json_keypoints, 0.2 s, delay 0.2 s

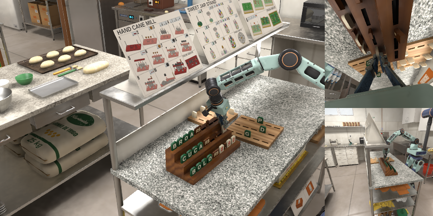R 622 96 122, -2 -41 -91, 100 -4 0, 8. Base. Camera -133 1433 1046, 58 -66 -48, -76 -64 -4
{"arm": {"points": [625.0, 145.0, 231.1, 608.6, 96.1, 121.9, 636.2, 94.9, 121.7]}, "base": [0.0, 0.0, 0.000]}

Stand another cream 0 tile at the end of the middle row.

{"arm": {"points": [625.0, 144.9, 224.3, 612.5, 96.0, 115.0, 632.4, 95.1, 114.9]}, "base": [0.0, 0.2, 0.000]}
